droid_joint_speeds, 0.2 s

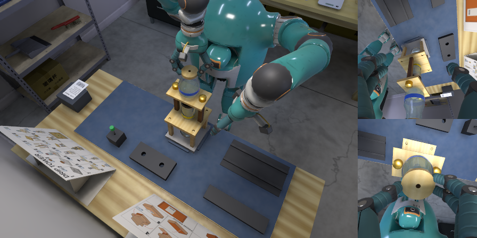R joints 150 42 -105 73 139 -96 140, 440 -37 433, 1 -2 -100, 8 -100 2, 45, tips 0 -31 145, 12 31 146, -12 31 146. L joints 125 42 -87 41 -54 109 -2, 554 131 393, -14 -21 -97, 83 -56 0, 100, tips 0 59 146, 12 -58 147, -12 -58 147. Torso joints 468. Base. Camera 913 129 943, -48 -22 -85, -37 93 -3

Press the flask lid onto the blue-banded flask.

[-0.02, 0.02, 0.00, 0.08, -0.02, 0.06, 0.03, 0.76, 0.000, 0.000, 0.000, 0.000, 0.000, 0.000, 0.000, 0.000, 0.000, 0.00, 0.01, 0.00, 0.01, 0.00, 0.00, 0.00, 0.21, 0.000, 0.000, 0.000, 0.000, 0.000, 0.000, 0.000, 0.000, 0.000, 0.000, 0.000, 0.000, 0.00]
